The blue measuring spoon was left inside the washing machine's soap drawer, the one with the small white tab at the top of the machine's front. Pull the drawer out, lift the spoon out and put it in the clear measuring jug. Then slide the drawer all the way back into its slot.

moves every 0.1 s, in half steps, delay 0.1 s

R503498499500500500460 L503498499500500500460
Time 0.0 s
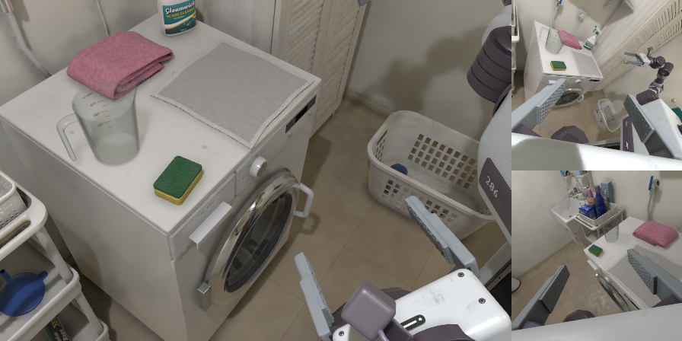C551 R543601437420548464460501592104e648606476 L529592303484535592585457530104e583608214

R496508499496500499460 L498510506501500498460
R485524499488498498460 L492528516504500495460
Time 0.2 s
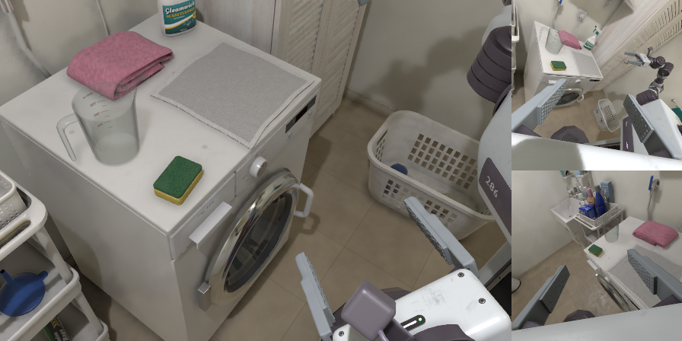C551 R543601437420548464460501592104e648606476 L529592303484535592585457530102e583608214

R471548498480498495500 L481554530508500490460
R458566498472496495500 L472574539512498485460
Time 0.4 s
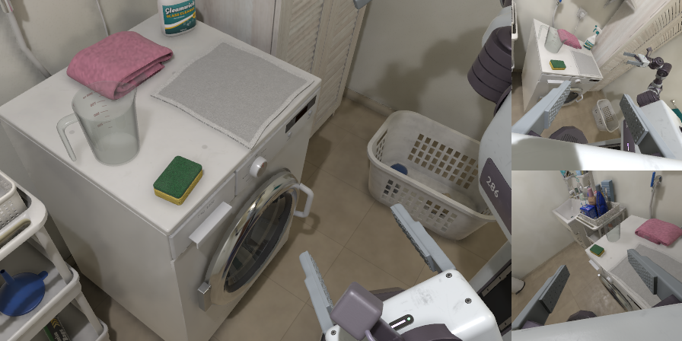C551 R541604437420547461459506591104e647608476 L528596305485534593584455530082e582610215

R447578495467498493500 L467588546515498482465
R442586491465500490460 L466594550515496480500
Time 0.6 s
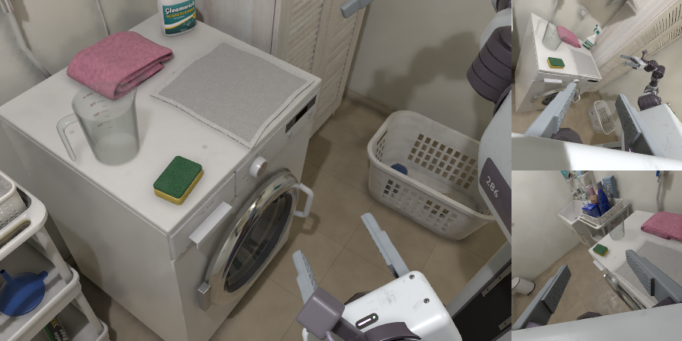C551 R537611436422544455458516589094e645612477 L524604309486531594581449528064e581615216

R440590484468504489462 L467596552517494481500
R440590477472506490500 L468596550517492481500
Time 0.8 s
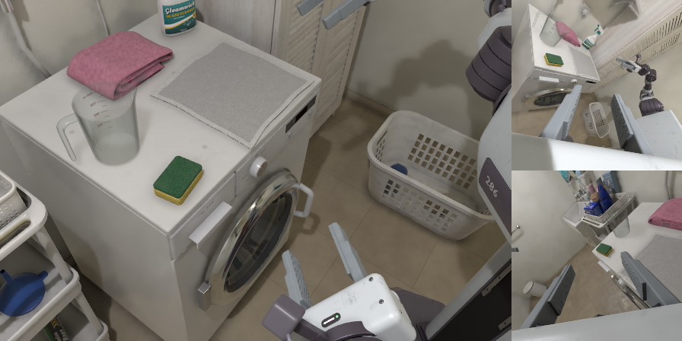C551 R530620435424541450459529587076e642617478 L521614314487526596577442526046e579623218

R439588469474508489500 L470598551517490481500
R437586462475508485500e439512517 L471596554517490481500
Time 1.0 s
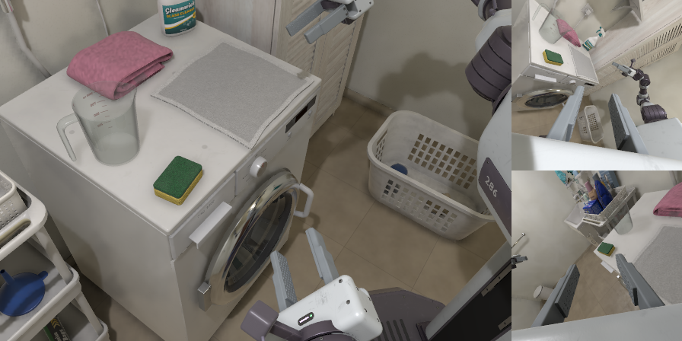C551 R524629433424539448462538584058e639619479 L517623320487521597572435524042e578631221

R438584453479510480500e428504520 L471596554519488481500
R440582448484512478500e415496520 L473596554520488479500
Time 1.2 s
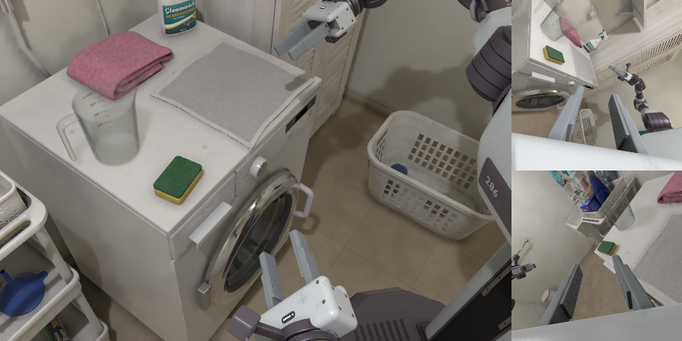C551 R517638429425539447467547581052e633621481 L514633325485517597567429523042e577640224

R444580441491512476500 L476596553518486479500
R447576433494512475500 L477596554518484479500
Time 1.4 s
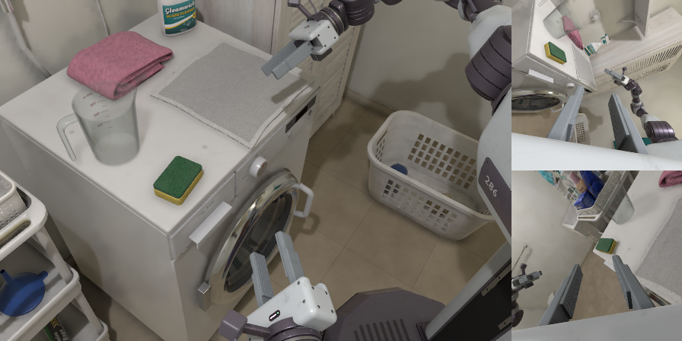C551 R511646424426542447474554580052e625620483 L511643331482511598560423520042e577648228

R451574426497514472500 L479596554518484479500
R456572419500514468500 L479598556518484479500
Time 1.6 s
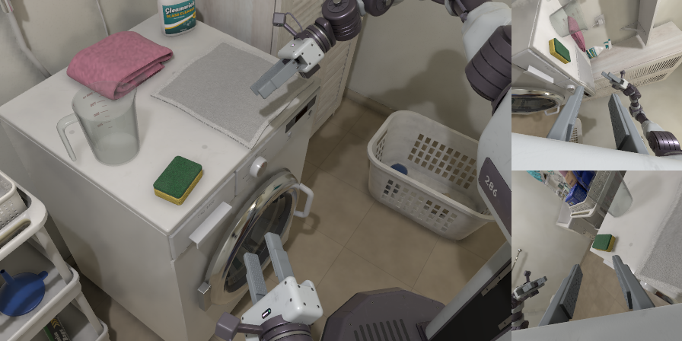C551 R506654417428548449482557580052e615618484 L509653336477507597553417519042e578656233

R462568413504516470500 L479596556518482479500
R469564407507516468500 L481598557518480479500
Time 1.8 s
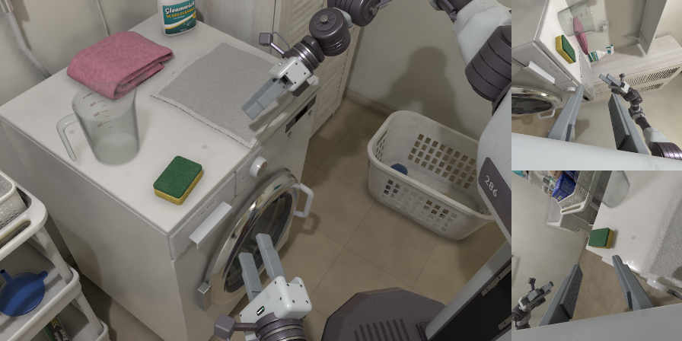C551 R501661409432556453492559581052e601614484 L507662342472503596546413516042e580664239

R479560406510518470500 L482596557516480478500
R489554403514518471500 L484598558516478478500
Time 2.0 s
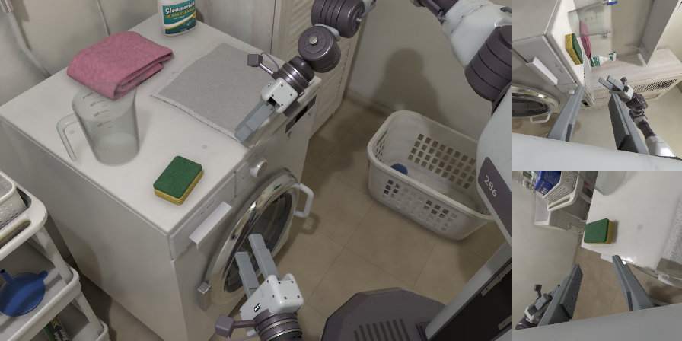C551 R498668400436564458503557582052e585610481 L504672348466499594538409513042e582672246

R498552400517520474500e311448385 L484596560516478478500
R508548397520522477500e313436347 L482596559517476476500
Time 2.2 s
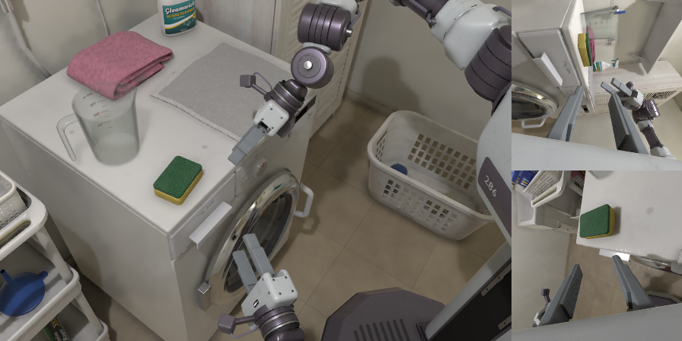C551 R497674391440572465514552584052e567607474 L503682354459497591530405510042e585678253

R519542401523524482500e324436309 L482594559515476475500
R528536406525524489500e349444275 L482594559512474477500
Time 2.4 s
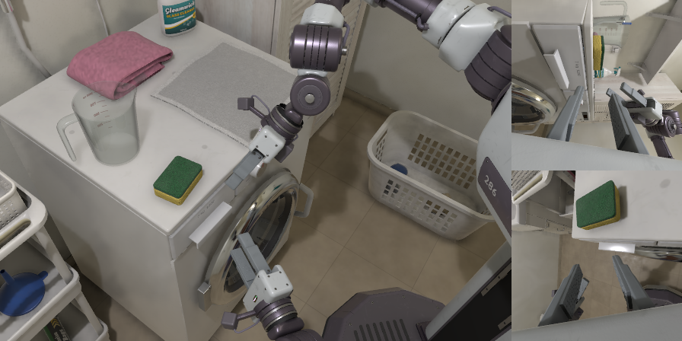C551 R497679381443578475523545586052e548601460 L500692360452496588521403507042e588684262

R535530410523524495500e381446248 L482588557512474477500
R536526419523522501500e424442235 L482580553510474478500
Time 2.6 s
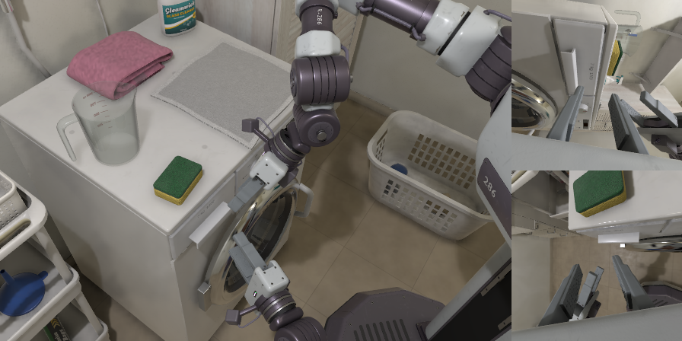C551 R500682372444582486531537588052e533595439 L498701366445496583513401504042e590689271

R531518439519520506500e467448258 L483564543506478481500
R525512458514516507500e496460313 L488546530505484487500
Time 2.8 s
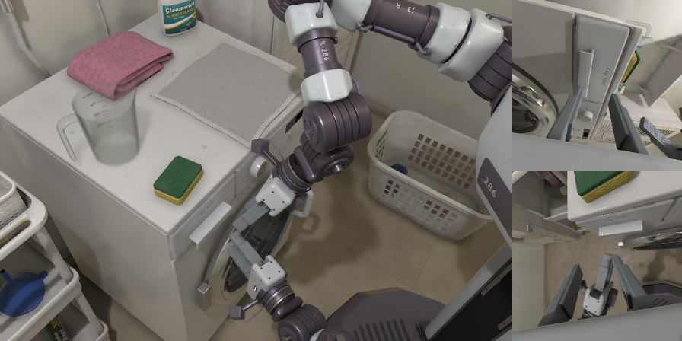C551 R502684366443582493536532588052e524589414 L497708370439497579507400502042e593691280

R517506474507510504500e508478384 L492526516503490492500
R510502489504504501500 L497512509
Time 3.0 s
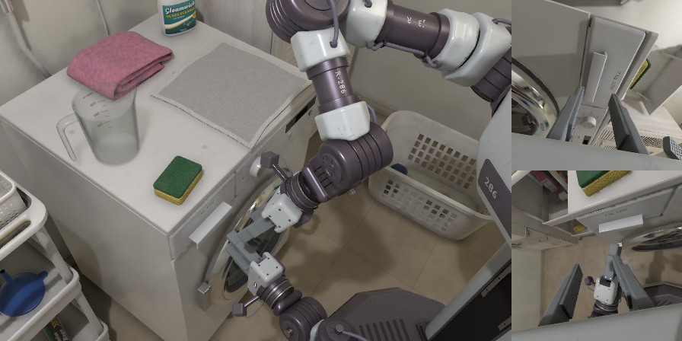C551 R505686361440580502541528587052e524585393 L495713374434499575501400500042e594693287

hold
hold
